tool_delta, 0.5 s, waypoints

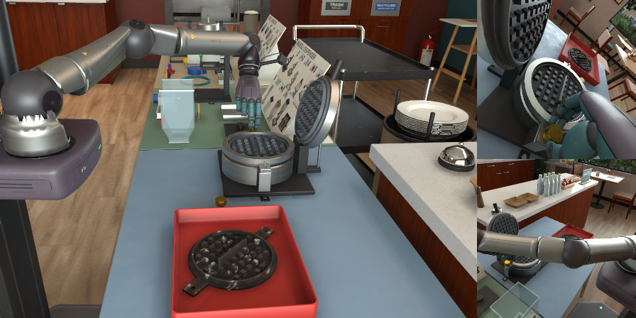R 55 471 1227, 0 100 0, 3 0 -100, 23, tips 12 27 124, 23 65 124, 6 65 125, -10 43 56, -22 42 51. Base. Camera 581, 1 44 90, 100 -2 0

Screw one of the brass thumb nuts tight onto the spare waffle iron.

R498500500500499380508t502497500i500505501m500505500r500498505l501499503 B500500500
